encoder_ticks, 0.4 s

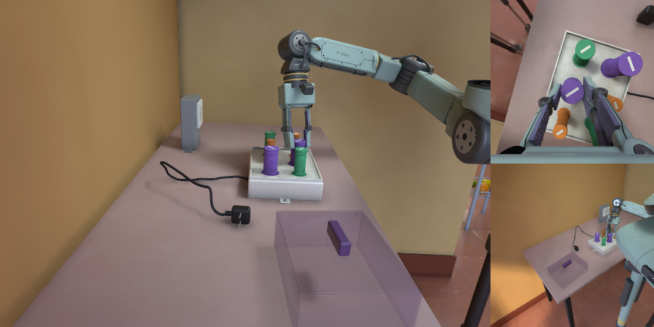R joints 72 101 -76 105 -58 99 -85, 632 -84 114, -17 26 -95, 83 55 0, 37. Torso joints 580. Base. Camera 475 840 395, 29 -89 -35, -95 -32 3
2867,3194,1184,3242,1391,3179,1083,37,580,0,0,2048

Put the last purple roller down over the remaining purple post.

2866,3194,1184,3242,1391,3179,1083,52,580,0,0,2048
